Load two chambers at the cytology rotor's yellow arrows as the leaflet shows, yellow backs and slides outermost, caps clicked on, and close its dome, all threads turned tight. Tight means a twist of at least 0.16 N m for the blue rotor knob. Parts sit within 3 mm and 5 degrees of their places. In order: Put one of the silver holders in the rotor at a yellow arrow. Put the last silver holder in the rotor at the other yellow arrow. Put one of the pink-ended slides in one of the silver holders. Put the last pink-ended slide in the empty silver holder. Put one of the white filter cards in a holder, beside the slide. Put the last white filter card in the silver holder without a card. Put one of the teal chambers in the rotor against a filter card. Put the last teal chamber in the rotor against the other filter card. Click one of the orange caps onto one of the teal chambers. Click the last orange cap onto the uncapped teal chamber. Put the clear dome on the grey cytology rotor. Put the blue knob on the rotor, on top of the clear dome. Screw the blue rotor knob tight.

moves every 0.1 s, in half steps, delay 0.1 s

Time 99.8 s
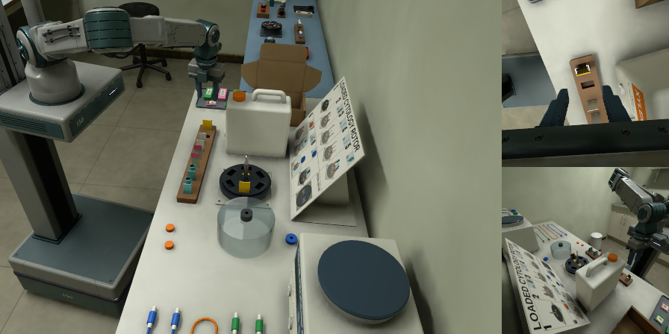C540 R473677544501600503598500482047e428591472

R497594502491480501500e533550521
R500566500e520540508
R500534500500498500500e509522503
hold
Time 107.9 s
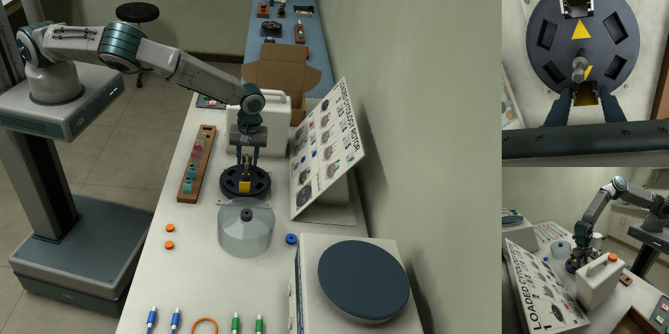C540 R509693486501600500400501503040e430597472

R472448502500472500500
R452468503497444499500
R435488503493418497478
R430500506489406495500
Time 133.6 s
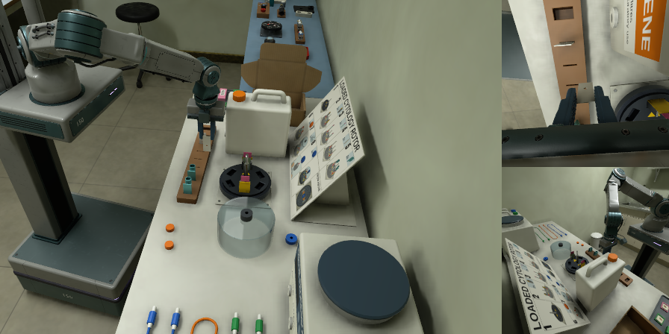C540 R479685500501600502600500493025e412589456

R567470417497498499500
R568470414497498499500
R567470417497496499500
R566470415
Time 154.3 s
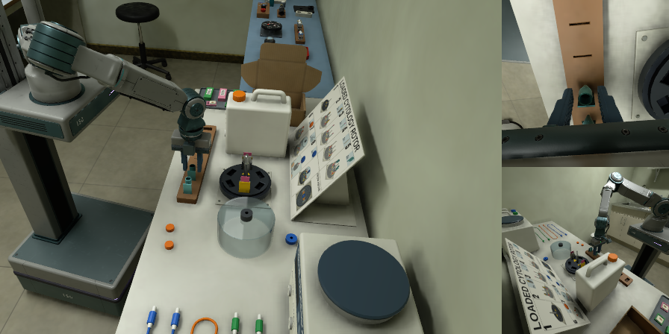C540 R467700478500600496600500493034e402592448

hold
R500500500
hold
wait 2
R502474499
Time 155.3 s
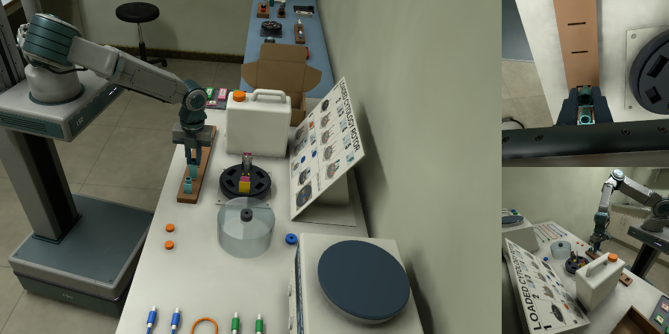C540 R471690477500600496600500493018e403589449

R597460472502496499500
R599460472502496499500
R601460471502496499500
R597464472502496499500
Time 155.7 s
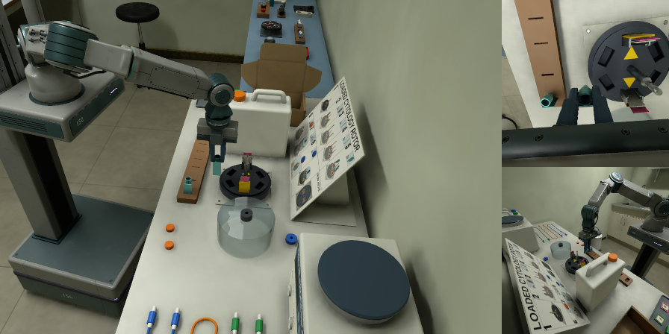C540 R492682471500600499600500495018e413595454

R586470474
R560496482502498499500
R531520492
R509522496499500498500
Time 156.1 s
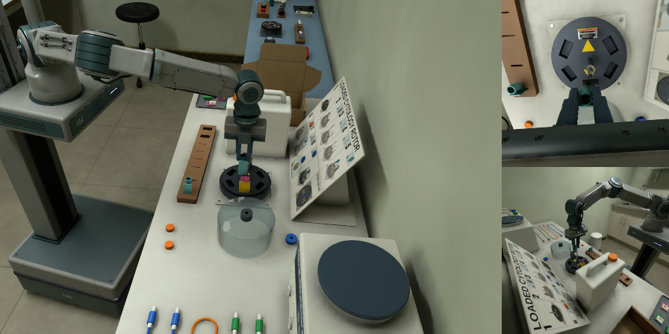C540 R507678466500600500600500497018e422602460

hold
hold
hold
R499504496
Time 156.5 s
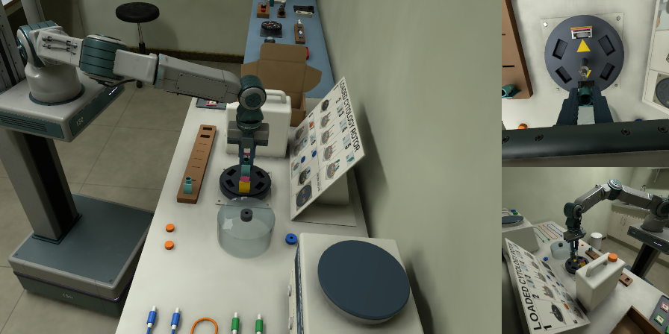C540 R508680466500600500600500497018e422602460

R500508493498498501500
R500508493
R501506497
hold
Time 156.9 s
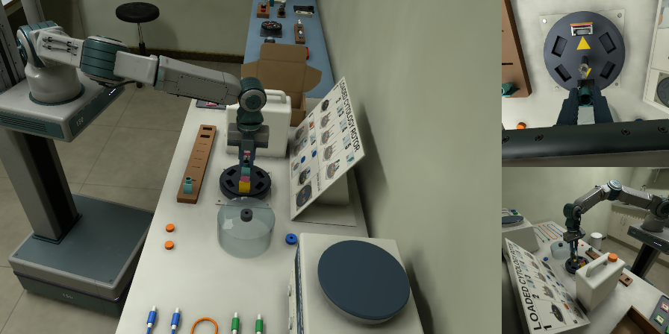C540 R508681465500600499600500498018e423603460

hold
hold
R498500501
R497502499
R497504499
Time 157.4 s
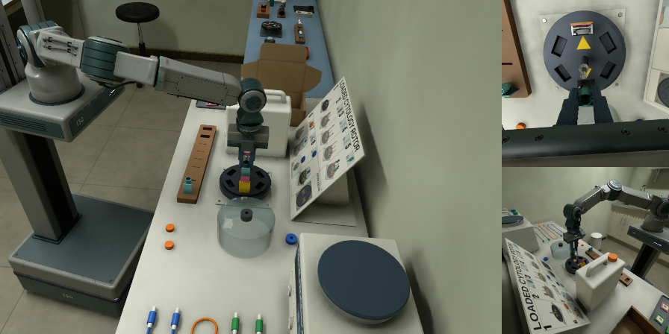C540 R507682465500600499600500498018e423603460

R500508500
R500512500
R500512500
R498512501
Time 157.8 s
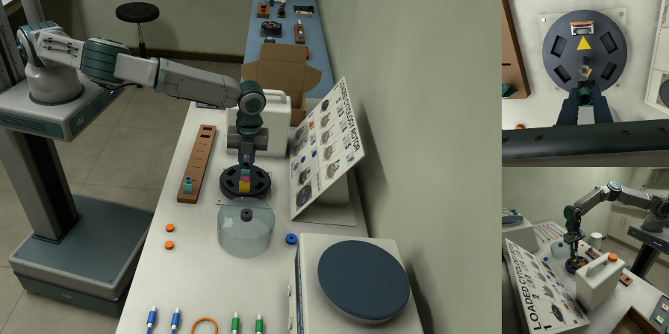C540 R507684465500600499600500498018e423604460

R500510500
R500512500
R500512500
R500512500
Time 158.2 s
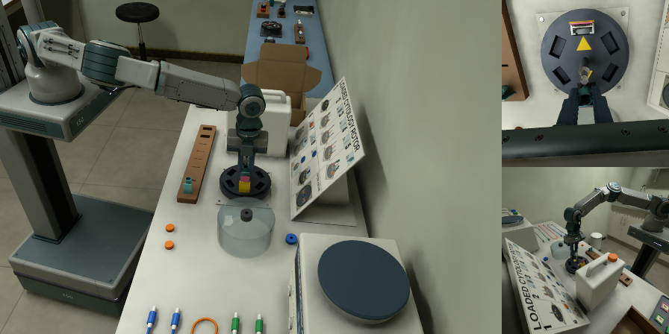C540 R507687465500600499600500498018e423605460

R500510500
R500512500
R500512500
R500512500
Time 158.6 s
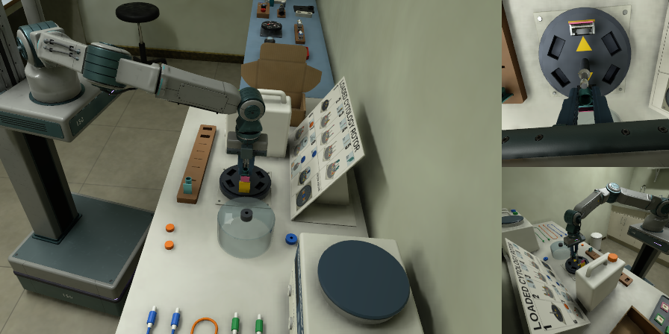C540 R507689465500600499600500498018e423607460

R500510500
R500512500
R500512500
R500512500
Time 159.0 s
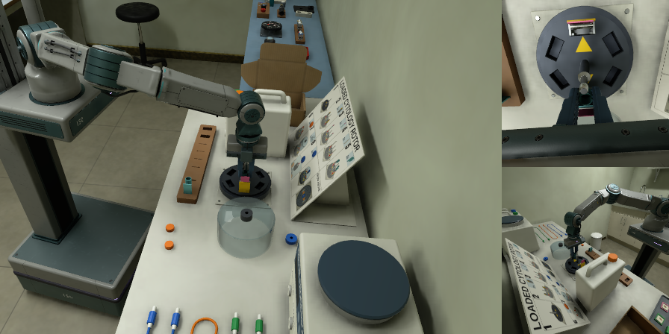C540 R507692465500600499600500498018e424608460

R500510500
R500510500
R500512500
R500510500
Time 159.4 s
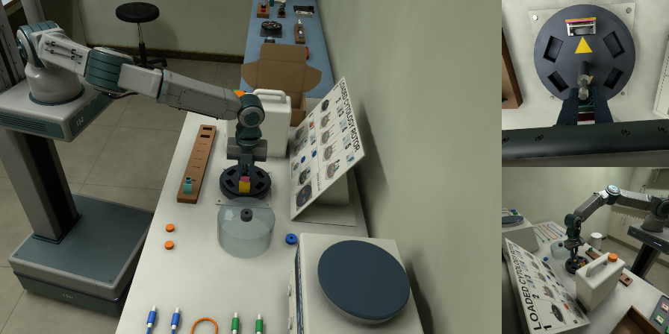C540 R507694465500600499600500498018e424609460

hold
R500500500
hold
hold
hold
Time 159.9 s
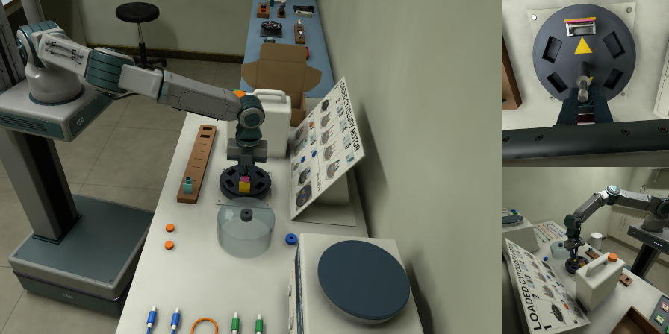C540 R508694465500600499600500498018e424609460

hold
hold
R497500499500500500510
R497500499500500500509
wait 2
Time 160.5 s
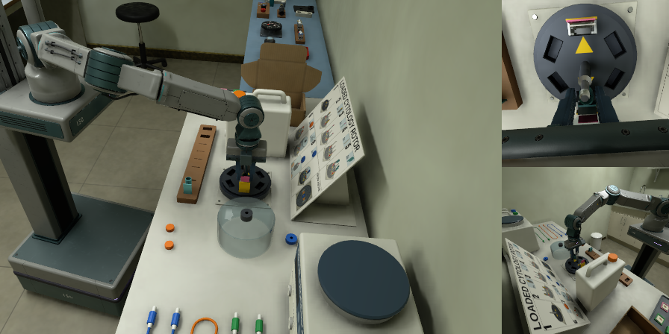C540 R507694465500600499600500498027e424609460

hold
hold
hold
R500472500
R492448498
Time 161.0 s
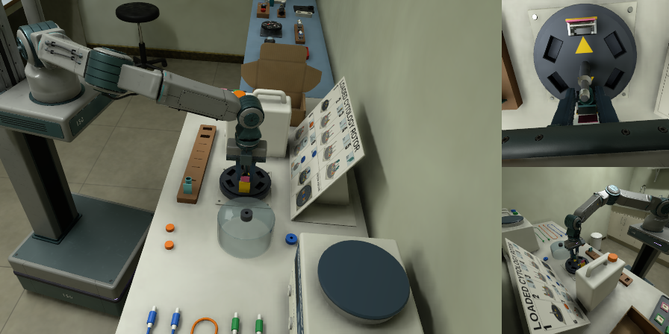C540 R507692465500600499600500498027e424608460

R460454498499502498500
R423480496500504500505
R390498494502506499500
R373504493502506499500
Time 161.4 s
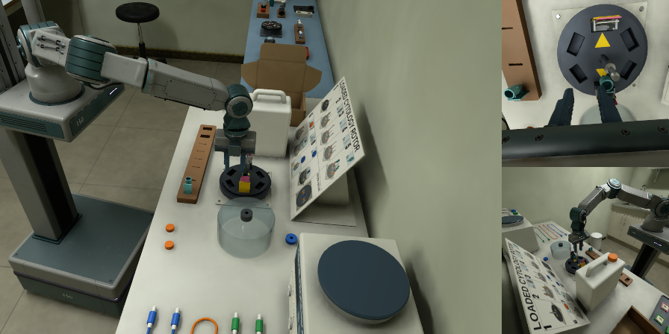C540 R493687464501600499600499496032e412598452

R366508493500506500500
R374510495501506502500
R407520497
R444528499e463502481
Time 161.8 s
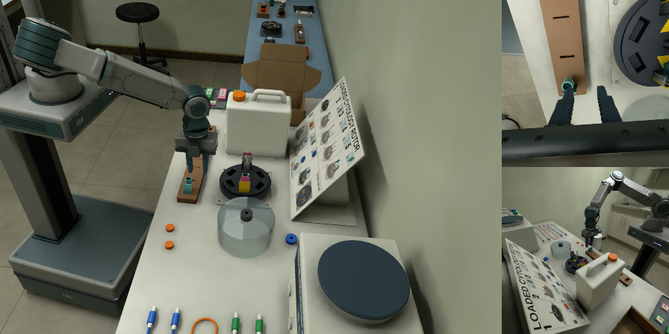C540 R468689463501600499600499492032e394588445

R476522499
hold
hold
hold
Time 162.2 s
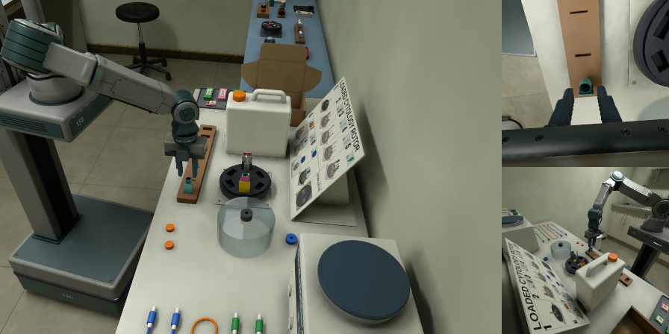C540 R465692463501600499600499492032e392589443

R501518502498500501500
R499534503494500502500
R501538502
R501532502
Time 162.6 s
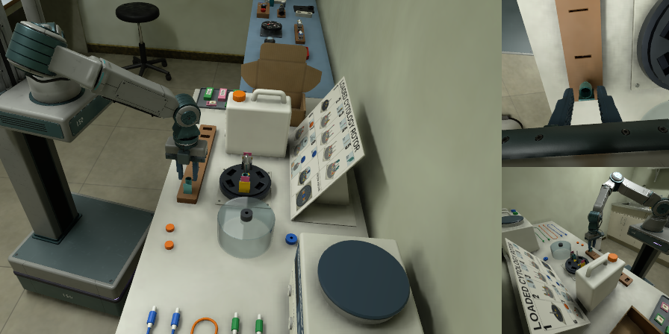C540 R465697463500600496600500492032e395592444

R500518500
hold
R500500500
R500500500500500500482
hold
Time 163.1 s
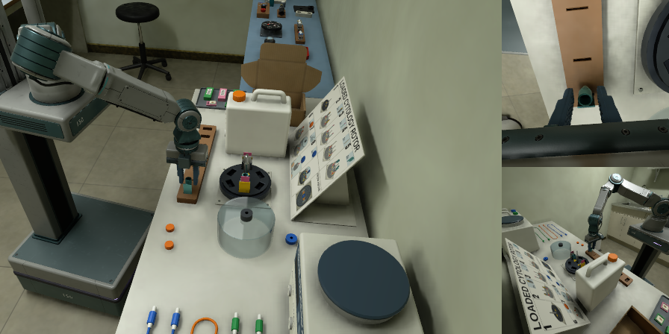C540 R465700463500600496600500492032e396593444

hold
R500500500
hold
hold
R501474502
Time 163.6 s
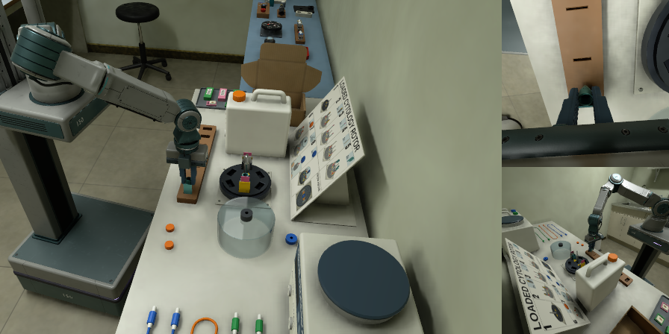C540 R465700463500600496600500492018e396593444

R507450503500506500500
R527446511500540500500
R548460518500576500500
R556474523501598502500
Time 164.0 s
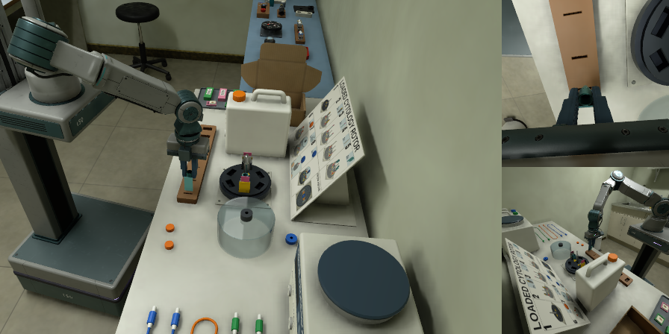C540 R469691465499600497596500473018e399587448

R553478522502604499500e544492530
R547480519501604497500
R544484516502604499500
R543484517500606500500
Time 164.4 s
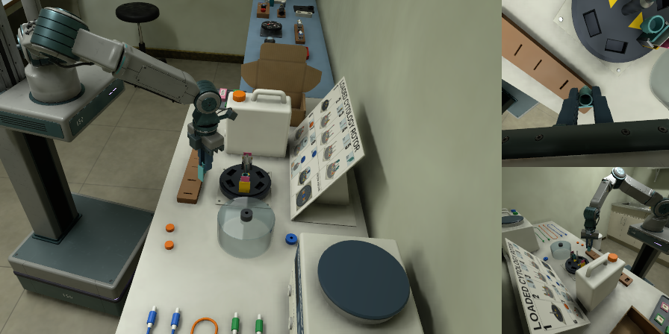C540 R480686469498600499553500415018e407585454

R542484516499606498500
R540484517499606498500
R542484516499606498500
R542484516499606498500
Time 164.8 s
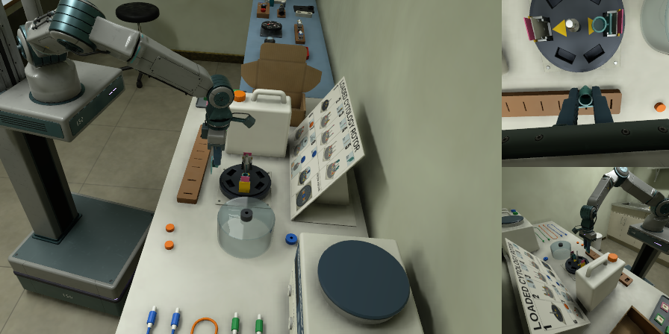C540 R489683473499600500478500402018e414582463

R542484516499604498500
R544482516499604498500
R548482518497606499500
R553482522497606499500
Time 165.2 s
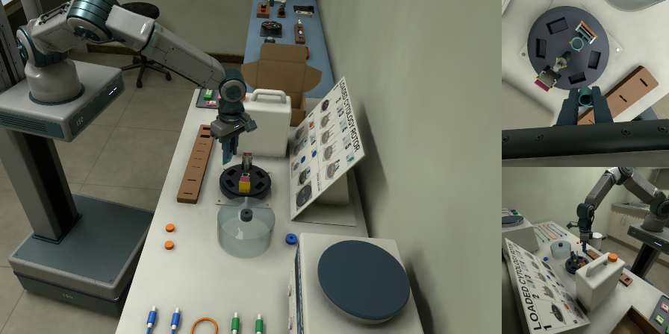C540 R498680476501600500417500444018e422580472

R555484521497600499500
R542502516500570500500
R523522509500534500500
R509522503500512500500
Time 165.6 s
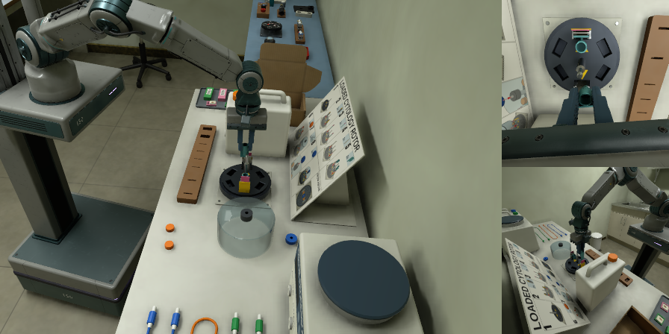C540 R507679480500600499400500501018e429583480

hold
hold
hold
R500504500
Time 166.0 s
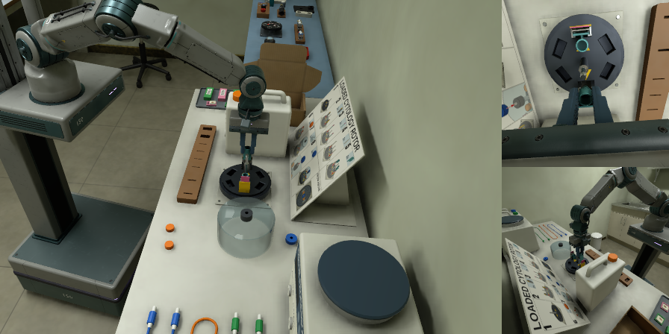C540 R508680480500600498400500504018e429584480

R499508503
R501508504
R501506504
hold
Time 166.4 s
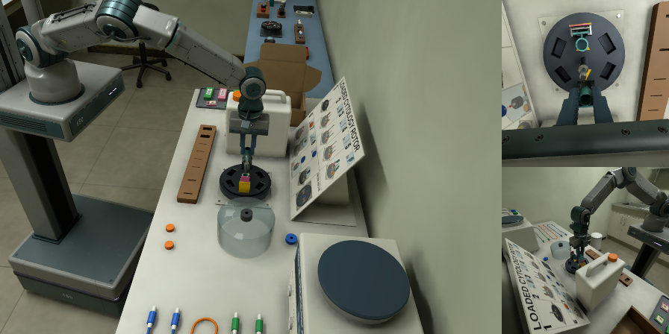C540 R508682481500600498400500504018e430584480

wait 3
R500500500
R500504500
R500508500
R500512500
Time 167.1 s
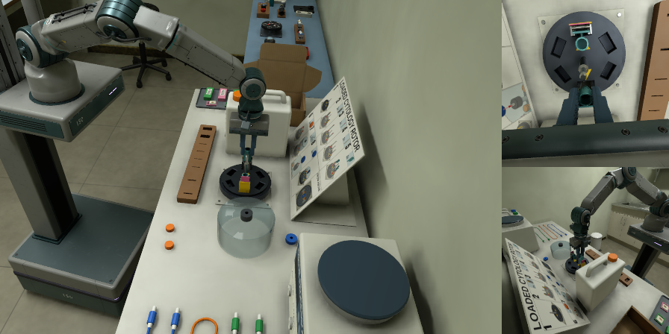C540 R508683481500600498400500504018e430585480

R500512500
R499512498
R499512498
R499512498
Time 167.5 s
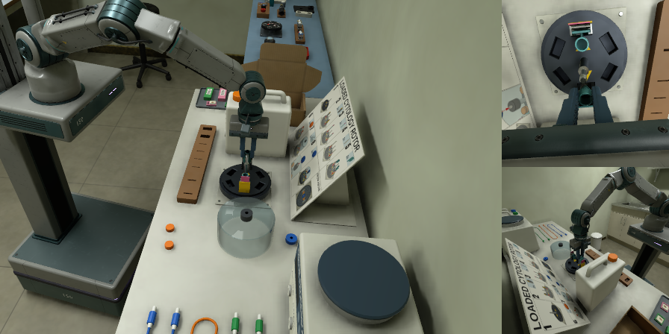C540 R508685481500600498400500504018e431586480

R500512500
R500512500
R500510500
R500510500
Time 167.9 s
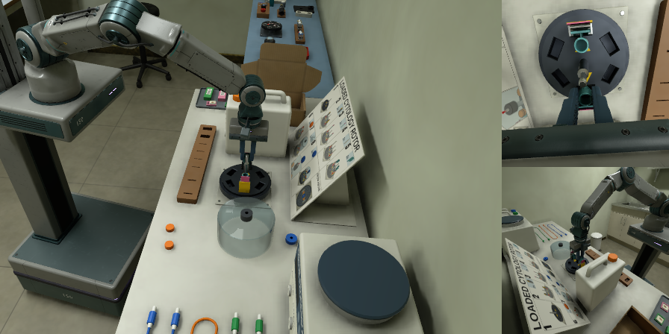C540 R508688481500600498400500504018e431588480

R500510500
R500512500
R500512500
R500512500
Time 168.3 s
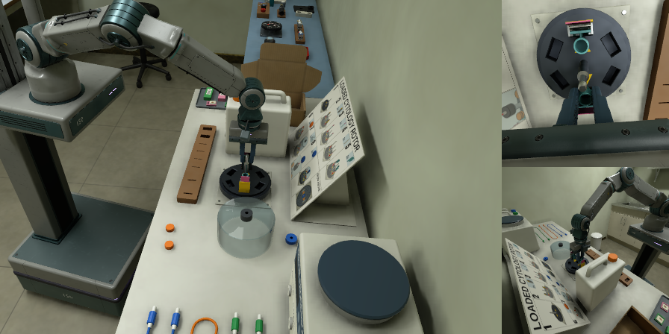C540 R508690481500600498400500504018e432589480

R500512500
R500512500
R498512501
R498510501
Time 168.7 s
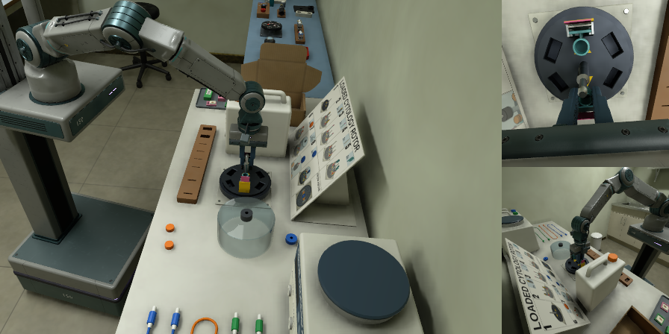C540 R508693481500600498400500504018e432591480

R500510500
R500508500
R500506500
R500500500
hold
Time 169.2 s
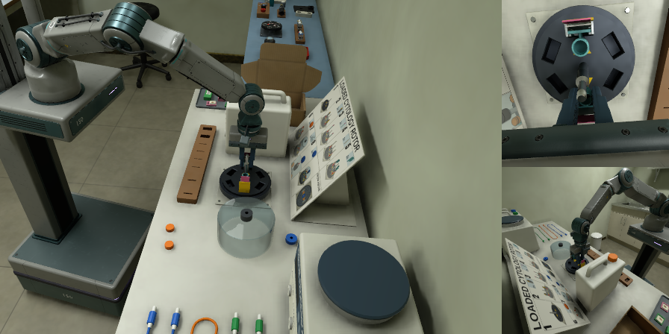C540 R508694481500600498400500504018e433591480

hold
hold
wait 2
R500500500500500500510
R500500500500502500509
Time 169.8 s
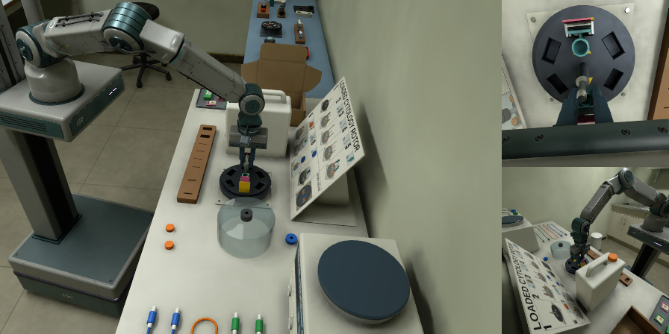C540 R508694481500600498400500504020e433591480

hold
R500500500500500500500
hold
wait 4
R500474500
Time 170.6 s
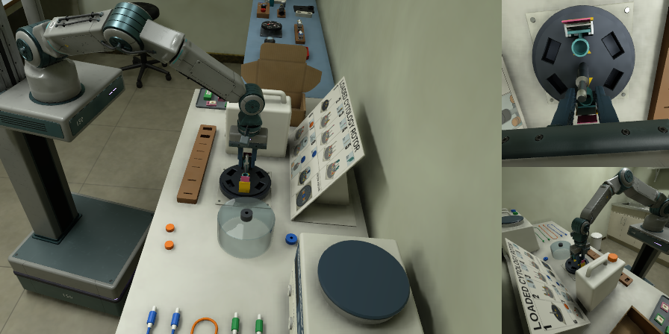C540 R508694481500600498400500504027e433591480

R494452499
R469452497
R440470492500498500513
R410486491500496500500
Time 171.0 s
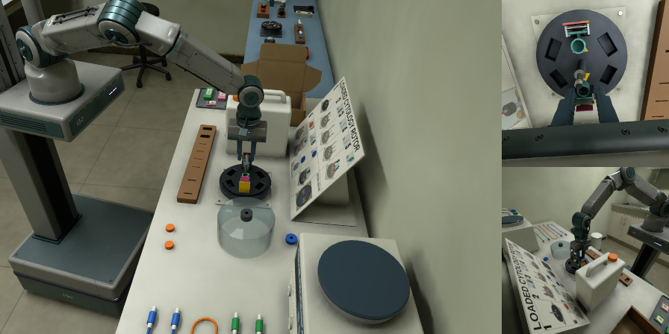C540 R504687480500600498400500504027e427582478

R389494485501496502500
R381500476501496502500
R386506463501494502500
R407514437500492500500
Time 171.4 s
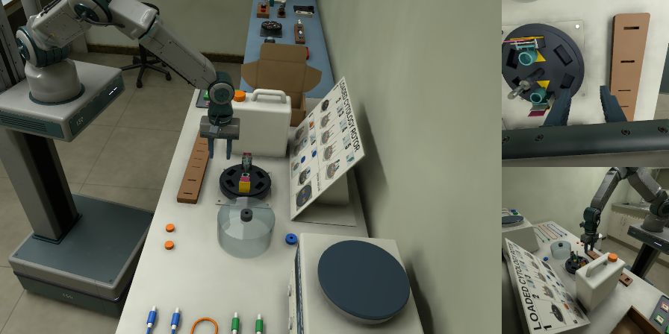C540 R482686476500600498400500501040e414569473

R431520411500492500500
R449526395501494502500
R459528388501494502500
R462528386500494500500
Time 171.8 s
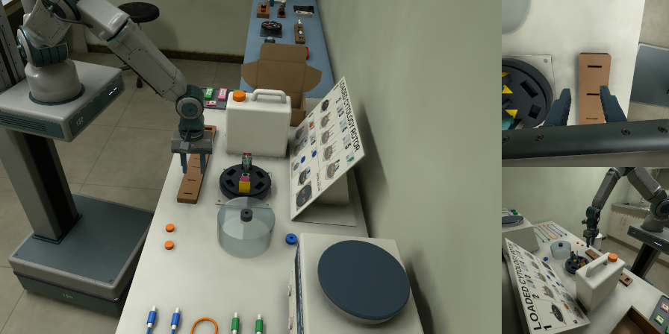C540 R467690458500600499400500496040e404571462

R463528387500494500500
R464530389500494500500
R467530397
R476534427500498500500
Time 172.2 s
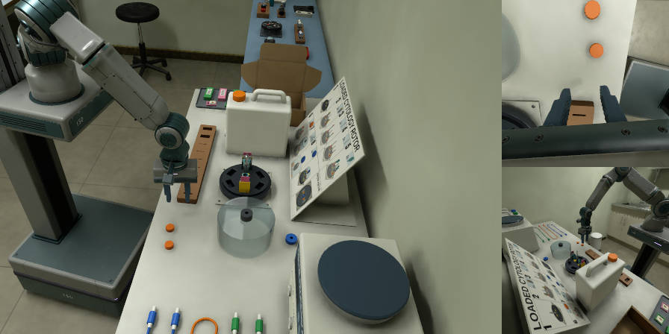C540 R460696434500600499400500491040e397579451

R487536463
R497526488
hold
hold
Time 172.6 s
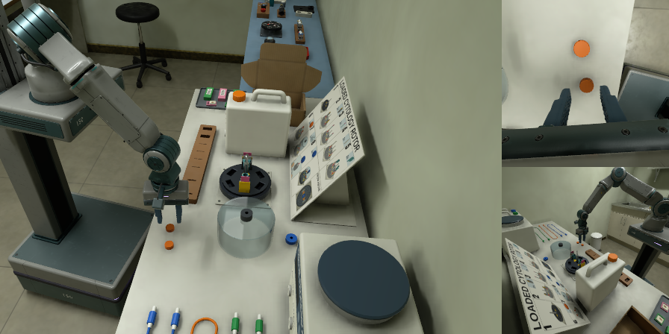C540 R457702426500600500400500491040e396584448

hold
hold
hold
R498520504
R497538507
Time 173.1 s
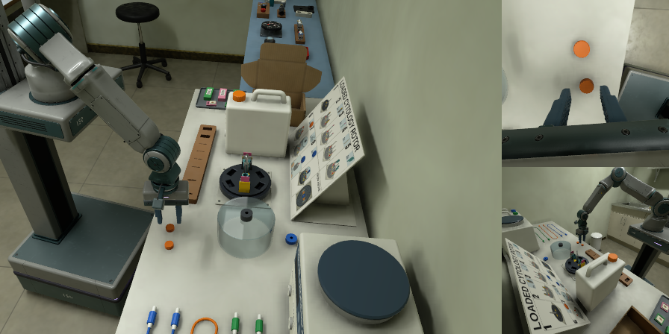C540 R457702427500600499400500491040e397585448

R496544505
R498534501
R498520501
R500508500
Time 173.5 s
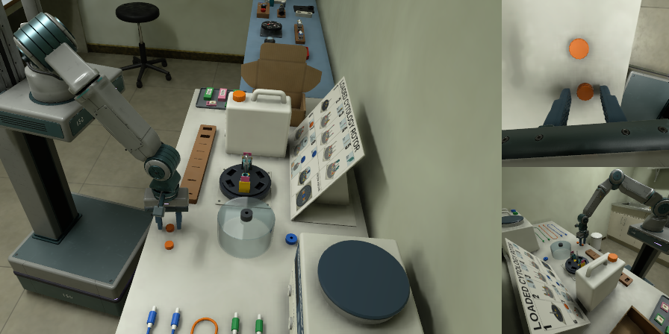C540 R456710427500600499400500491040e399589447

hold
hold
R500500500500500500460
hold
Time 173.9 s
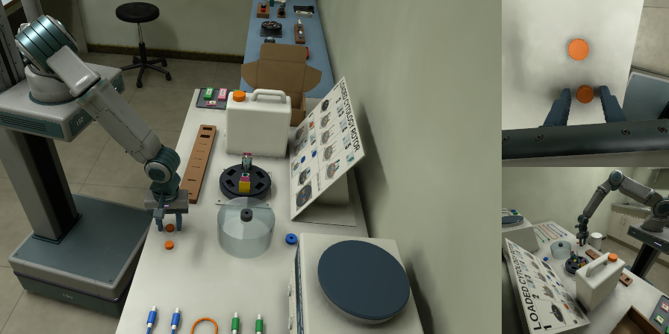C540 R456711427500600499400500491038e399589447

hold
hold
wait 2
R503480512
R508462531
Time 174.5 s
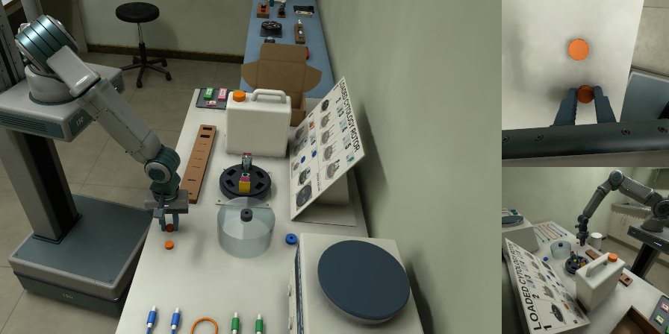C540 R456711428500600499400500491023e399588447

R516456567500502500500
R522462601500504500500
R527464619500504500500
R529464623500506500500
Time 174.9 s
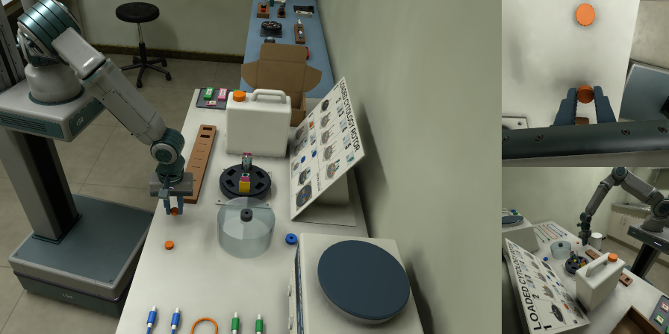C540 R460702443500600499400500493023e403577456

R537464620501506502500
R548464612501506502500
R574464590501508502500
R600464563500508500500
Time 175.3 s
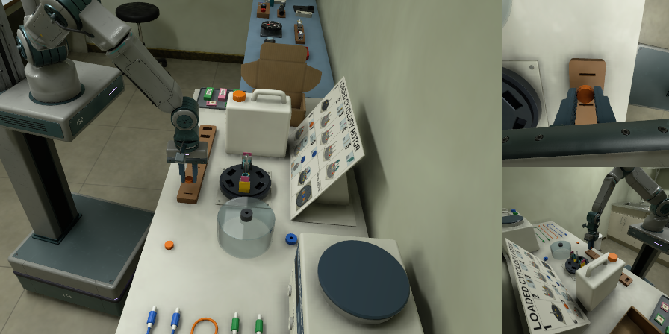C540 R469695468500600499400500497023e412571469

R618466547500506500500
R621466537500506500500
R618466532
R608472529501504497500
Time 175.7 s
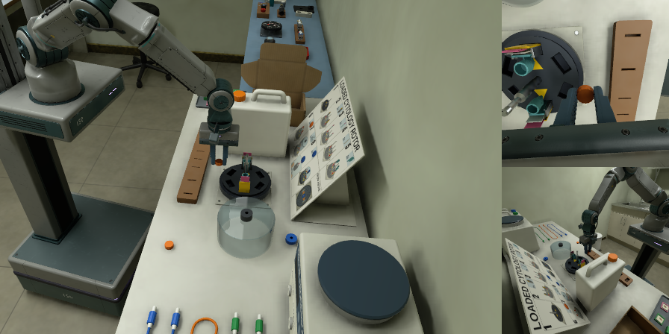C540 R493687477499600499400499502023e424579476

R579492522
R547512512
R518514502
R504506499500500500500
